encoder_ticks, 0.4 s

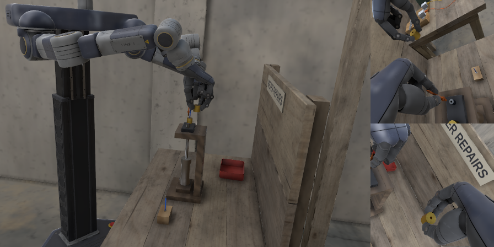R joints -1 94 -74 30 104 -74 -44, 646 57 412, 0 0 -100, 29 96 0, 14, tips 16 32 124, 24 61 125, 6 61 126, -10 43 56, -22 42 51. L joints 50 73 -66 104 68 -81 15, 510 161 377, 0 0 -100, -86 51 0, 0, tips 15 -40 125, 16 -55 126, 6 -44 70, -10 -40 62, -21 -39 57. Torso joints 662. Base. Camera 1285 -613 642, -68 67 -30, 68 73 6
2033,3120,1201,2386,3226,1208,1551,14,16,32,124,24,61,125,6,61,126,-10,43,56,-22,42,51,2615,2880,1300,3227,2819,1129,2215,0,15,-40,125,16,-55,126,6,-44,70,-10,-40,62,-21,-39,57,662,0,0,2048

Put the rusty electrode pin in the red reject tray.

2033,3120,1201,2387,3226,1208,1551,0,16,48,119,23,56,123,6,51,122,-10,43,56,-21,42,51,2623,2881,1305,3223,2826,1127,2203,0,16,-44,124,17,-51,125,6,-44,71,-10,-40,62,-21,-40,57,662,0,0,2048
